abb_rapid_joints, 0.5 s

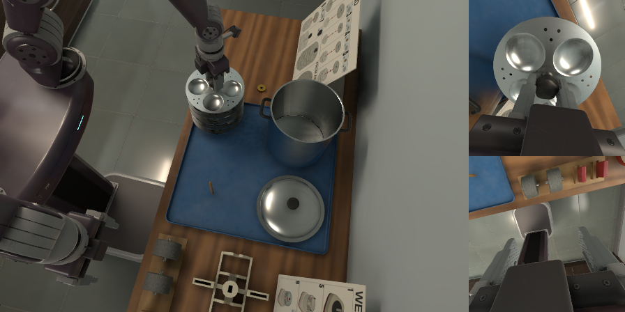R joints 2 1 14 126 0 39 -2, 333 -196 341, 0 0 -100, 0 -100 0, 94. L joints 23 25 31 95 0 29 -154, 412 335 210, 0 0 -100, -76 65 0, 34. Torso joints 828. Base. Camera 606 -194 971, -10 37 -92, 97 24 0
T_ROB_R: MoveAbsJ [1.6,0.7,14.2,126.4,0.0,38.7,-1.5], vmax, fine, tool0;
T_ROB_R: g_MoveTo 94.0;
T_ROB_L: MoveAbsJ [22.6,25.4,30.6,95.2,0.2,28.8,-153.6], vmax, fine, tool0;
T_ROB_L: g_MoveTo 33.5;
Set_torso [827.7];
Set_base [0.0,0.0,0.0];

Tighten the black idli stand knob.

T_ROB_R: MoveAbsJ [1.6,0.7,14.2,126.5,0.0,38.7,-1.6], vmax, fine, tool0;
T_ROB_L: MoveAbsJ [22.6,25.6,30.5,94.9,0.5,29.3,-90.4], vmax, fine, tool0;
T_ROB_L: g_MoveTo 48.5;
Set_base [0.0,-0.1,0.0];
